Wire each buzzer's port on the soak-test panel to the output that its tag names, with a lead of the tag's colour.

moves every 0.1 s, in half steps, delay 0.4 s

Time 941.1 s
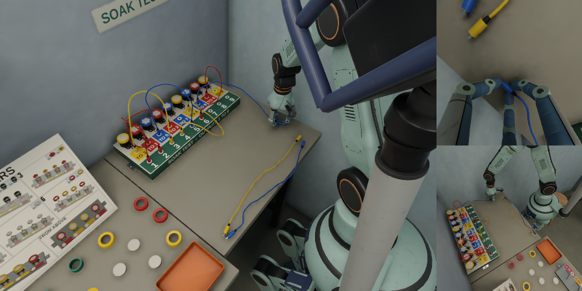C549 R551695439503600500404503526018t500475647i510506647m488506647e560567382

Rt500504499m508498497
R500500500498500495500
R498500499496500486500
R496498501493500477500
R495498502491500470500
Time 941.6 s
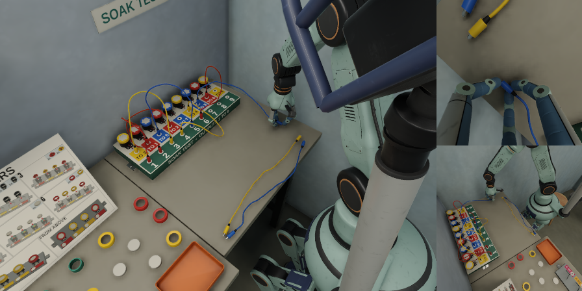C549 R551695439503600500404503526017t500475647i511506646m490506647e560567382

R494498504491502465500
R495498502491502463500
R493498502491500463500
R493498502490500463500
R496500501490500463500
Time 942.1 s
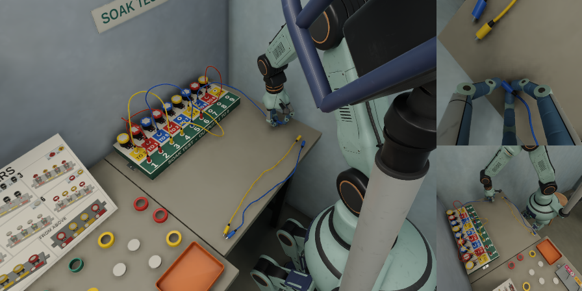C549 R550695439522597494406523525016t500476647i512505646m491506647e556570384

R496502501490500463500
R493502502490500463500
R493502502490500463500
R494502500491500463500
R496502501493500466500
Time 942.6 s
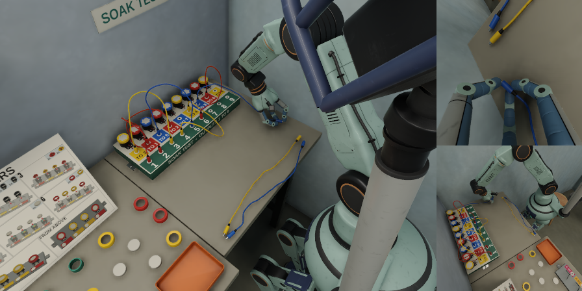C549 R550693439554583485420556522016t500476647i512505646m491506647e546580391

R497502501492500474500
R498502499494500481500
hold
R500500500
hold
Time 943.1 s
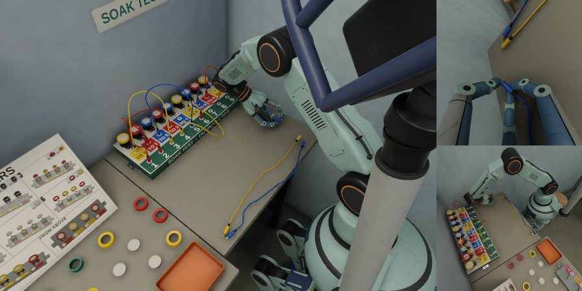C549 R549693439578559479443581516016t500476647i512505646m491506647e536595398

hold
Rt500509500i498501501m498500500
Rt500511501i496501502
Ri495501502m497499500
Rt500508500i494499500m499498499
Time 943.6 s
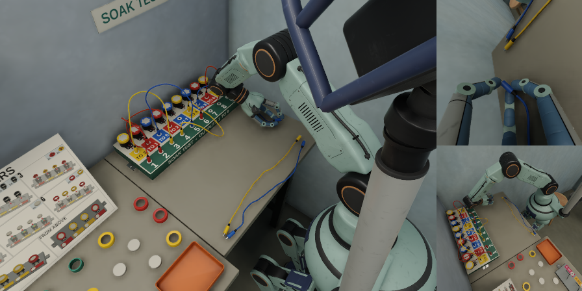C549 R549693439581554478448584514016t500476647i512505646m491506647e533599400

Rt500506499i494496497m501496498
Ri496493495m505496497
Ri501493497m508496497
hold
hold
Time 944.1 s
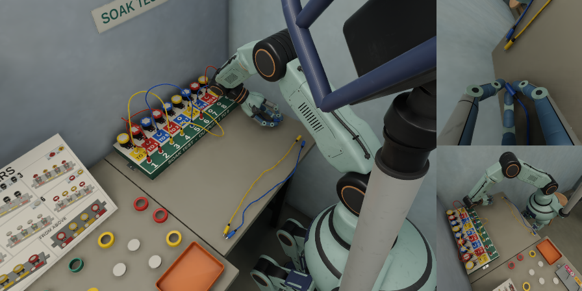C549 R549693439581554478448584514013t500484649i509509649m486507647e533599400

hold
hold
hold
Rt500509496i494499497m502499499
Rt500515493i486495493m509495495
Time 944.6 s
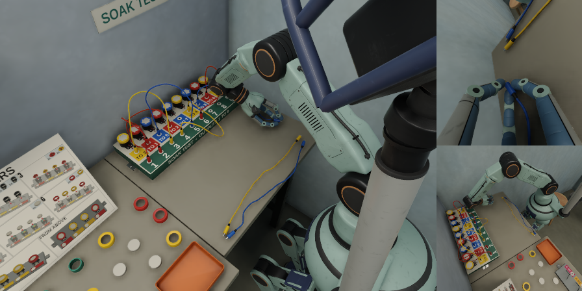C549 R549693439581554478448584514011t500483649i512505647m491505646e533599400

Rt500521490i480490488m516491490
R500498500t500518490i479488486m519489487
Rt500516491i480487486
R500494500m519489487
R500490500
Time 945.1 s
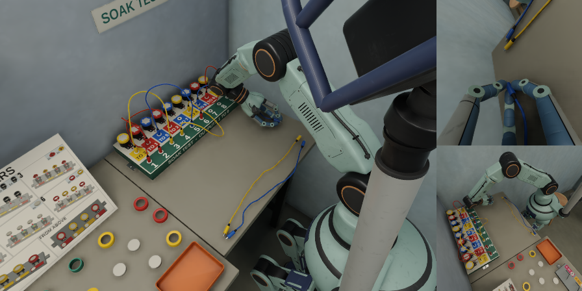C549 R549693439581554478448584514008t500487648i511506647m491506646e533599400

R500484500
R500478500
R500472500
R500470500
R500476500m519491488
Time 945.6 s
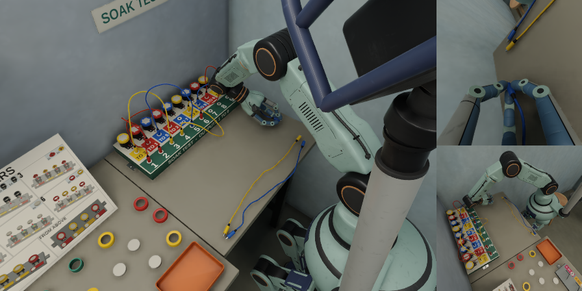C549 R549691439581554478448584514006t500488647i511505647m492505645e534598399

R500482500
R500488500
R500494500
hold
Rt500515492i479489486m519491487
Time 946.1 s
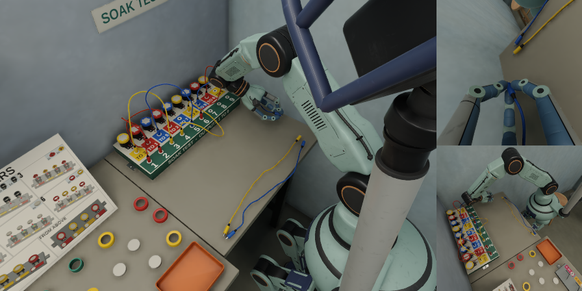C549 R549684439581554478448584514006t500488647i511505647m492505645e535594397

R500500500
hold
R500498500
R497492501501500509500
R492486504504500518500
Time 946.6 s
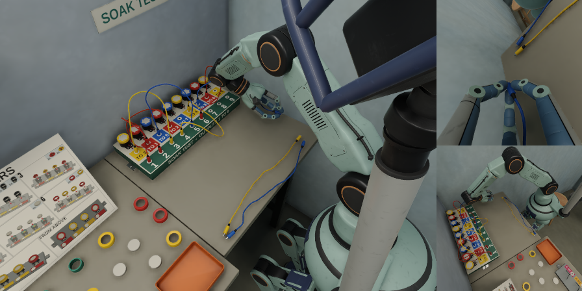C549 R549683439581554478448584514006t500488647i511505647m492505645e535593397

R487474508505498527500
R480464514505498534500
R475454519507498534500
R469444523507498534500
R462434525507498536500i478489485m520492487
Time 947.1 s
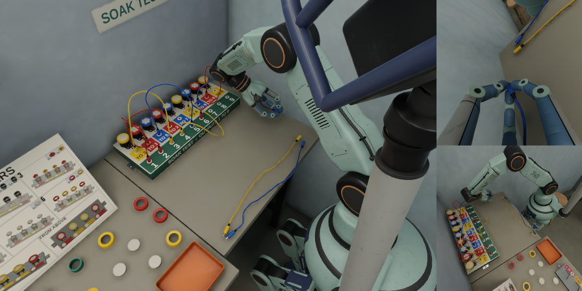C549 R548681440576562479440579516006t500488647i511506647m492505645e537590395

R459430528507498536500
R455432531505498534500
R451432532505500534500
R451436532507500534500i477488484m521491486
R450440534507498534500
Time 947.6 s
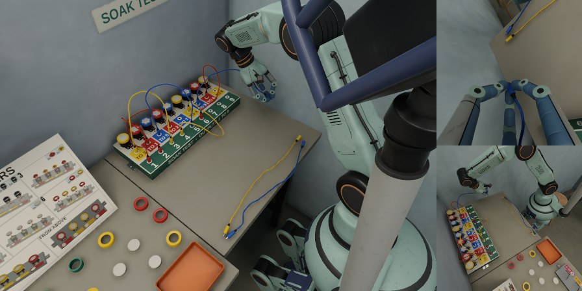C549 R539667446552584485418554519006t500488647i511506647m492506645e545577388

R445446538507498534500t500514493i478489485m520492487
R439460542507498536500t500516492i475488483m522491485
R434482543507498536500t500518490i473487480m525489482
R436506544507498534500t500520489i471485478m527488480
R447536539507498534500
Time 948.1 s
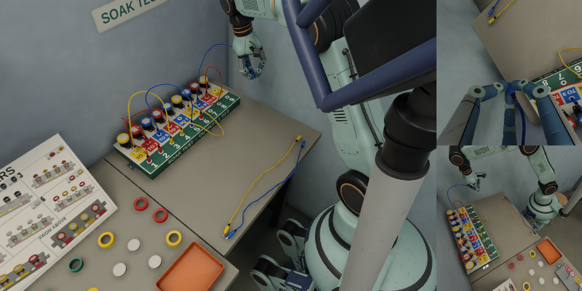C549 R524650455523597491405524520006t500488647i511506647m492506645e550573385

R460564531507498536500i471486479
R478580520507498536500
R492588512507498534500
R500584506507500530500
R503580503505500523500
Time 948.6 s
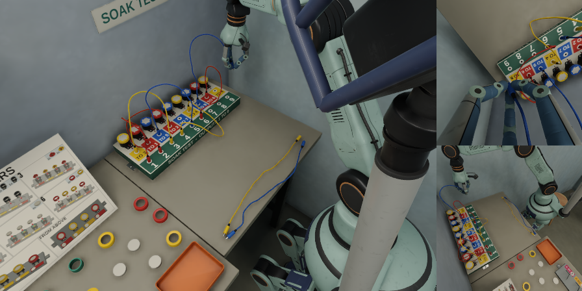C549 R507651467491600498402491519006t500489647i511505647m493506645e550576390

R502564501502500511500
R499550502501500504500
R499534502t500513493i477490485m521492486
R500522500i478490486m520493487
R500510500i477490485
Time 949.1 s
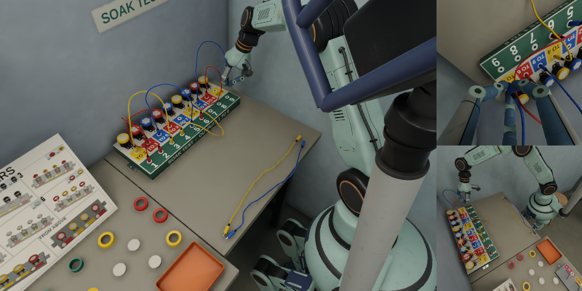C549 R504673469465594502408465517005t500489647i511506647m493506645e553577393

hold
hold
hold
hold
hold
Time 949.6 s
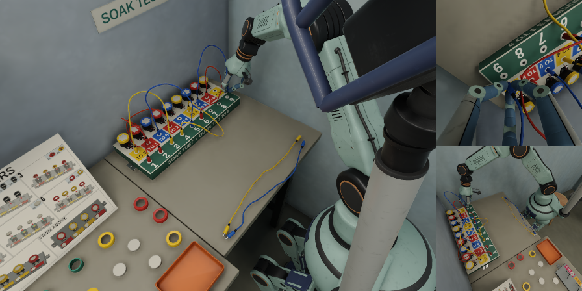C549 R504679470464593502408464517006t500489647i511506647m493506645e552580395

R500504500497500497500
R500510500496500494500
R498518499496500494500t500512494i476490484m521492486
R498520499496500494500
R500518500497500497500
R500516500t500517490i480489487m516489489
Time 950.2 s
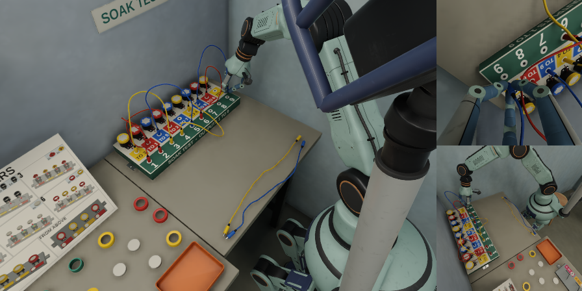C549 R504680470466594501408466517006t500489647i511506647m493506645e552580396

R500518500
R498516499
R500518500t500517490i479488486m517489488
R500522500t500519489i476486484m520487486
R498522499t500520488i474484481m522485483
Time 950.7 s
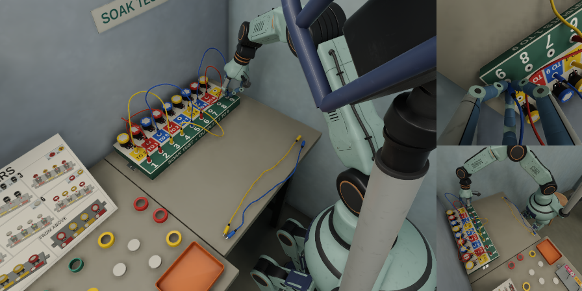C549 R504685470468595499407469518006t500489647i511506647m492506645e551583398

R498524499t500520488i473483480m523484482
hold
hold
hold
hold
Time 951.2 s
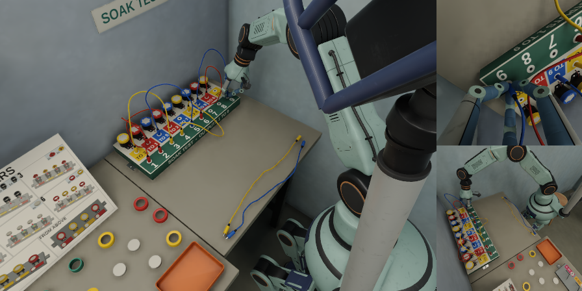C549 R504686470468595499407469518005t500491646i510507647m492507645e551584399

hold
R498516499
R498508499
R500502500500500500500
R501496498
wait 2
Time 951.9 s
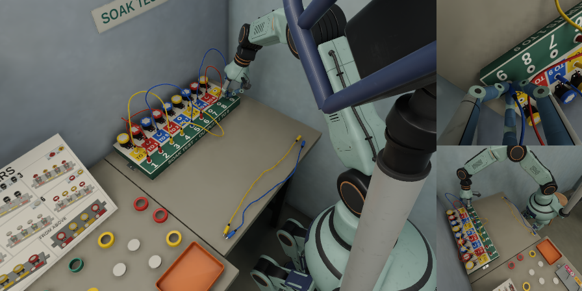C549 R504686470468595499407469518005t500491645i510507647m492507645e551584399

Ri474485480m523486483
Rt500515491i480488486m517489488
Rt500503497i493496495m504497497
Rt500494500i503502500m494502501
Rt500493500i505503500m493503502
R502498501t500493500m493503501
Rm496502501
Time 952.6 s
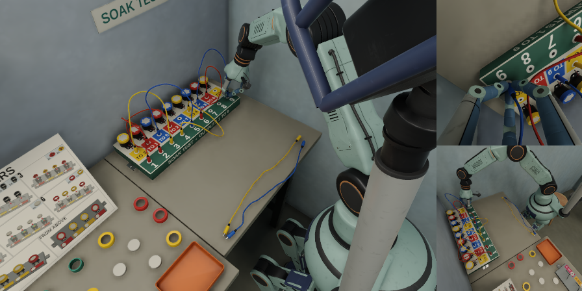C549 R504685470468595500407469518006t500490647i511506647m492506645e551584398

Rt500496500m499501500
Rt500498501
Ri499500500
R498500499501500498500
R496498499501500485500
R494494498500500470500t500499501
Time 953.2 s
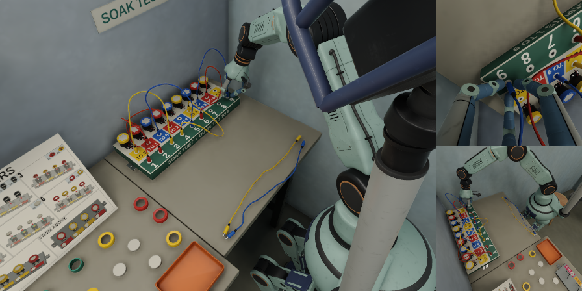C549 R504685470468595499407469518020t500482646i516509647m485509646e551583398

R492490499500500464500t500501500
R493490502502500465500t500502500
R496496501501500477500
hold
R500500500
hold
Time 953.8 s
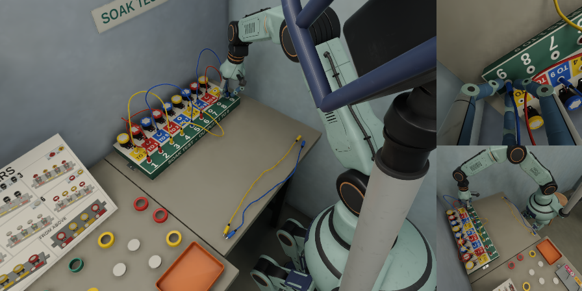C549 R504684469486599499403486518020t500481647i515509647m485509646e546585398

hold
hold
Rt500506500i496497500m504498500
hold
Rt500506500i496497500m504498500
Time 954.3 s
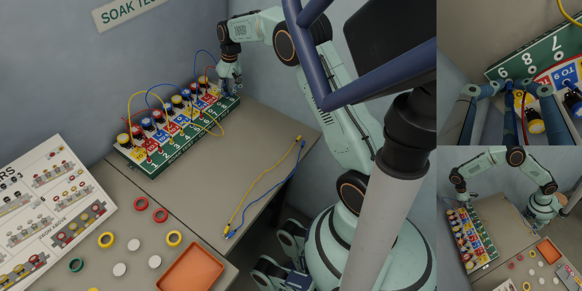C549 R504683469496600500402496518019t500483647i515509647m485509646e544588398

Rt500506500i495497500m504497500
Rt500501500i499500500m504497500
Rt500500499m504497500
Rt500507497i493495496m506497497
R500500500t500515493i483490490m514492491
Rt500519490i478487486m519489486
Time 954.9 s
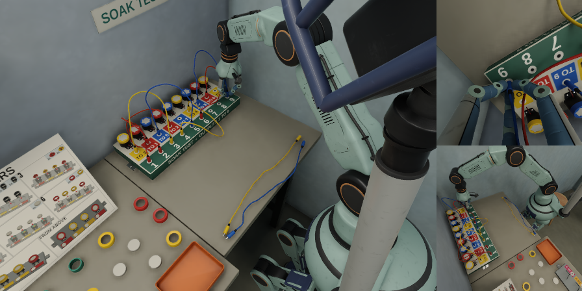C549 R504683469496600500402496518009t500488647i511507647m489507647e544587398

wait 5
R500500500
R500504500
R500510500
R500514500t500518490i479487485m519489486
R499518502t500519489i476486483m521488484
R499520502t500521487i474484480m523486482
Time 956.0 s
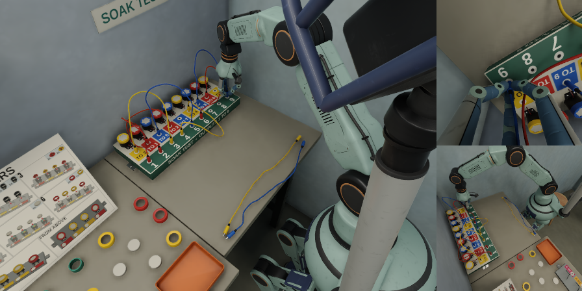C549 R504683469496600500402496518005t500491647i510506647m491505646e544587398

Rt500522486i473484479m524486481
hold
Rt500522487i473484480
R498510499
R500504500
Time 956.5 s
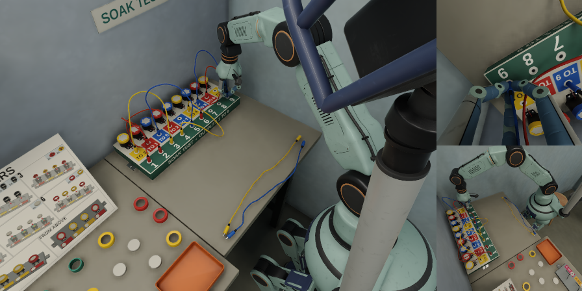C549 R504685469495600500402495518004t500491646i510506647m491505646e544588398

R500498500
R500498500
Rt500520488i476485482m522487484
Rt500516491i480487486m517490488
hold
hold
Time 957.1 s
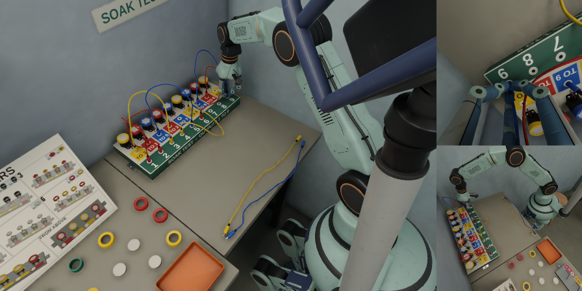C549 R504684469496600500402496518004t500491646i510507647m491505646e544588398

R500498500
hold
hold
R500496500
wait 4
R500494500
hold
R500494500
hold
hold
Rt500493499i506503500m494503500
hold
Rt500493498
Rt500492498i505504499m495504499
Rt500489501i507504500m494504500
Rt500490502m492505501
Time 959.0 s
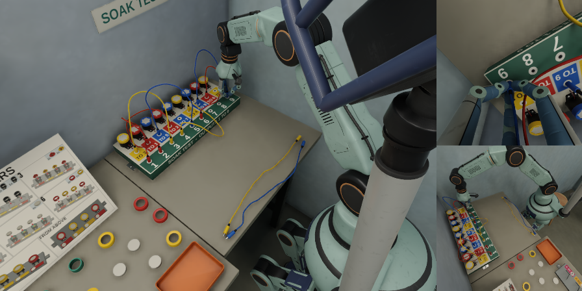C549 R504684469496600500402496518006t500490647i510507647m490506646e544588398

Rt500494502
hold
Ri501500500
hold
Rm499500500
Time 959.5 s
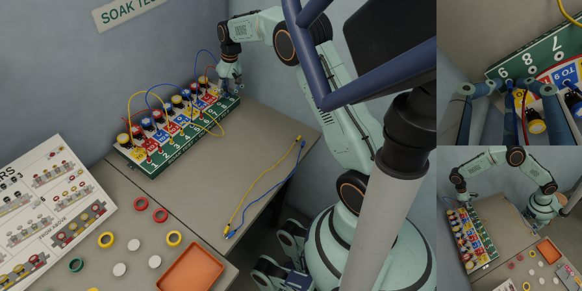C549 R504683469495600500402496518030t500476646i519512646m482511646e544587398

hold
hold
hold
R500502500
hold
R500502500
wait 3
R500492500
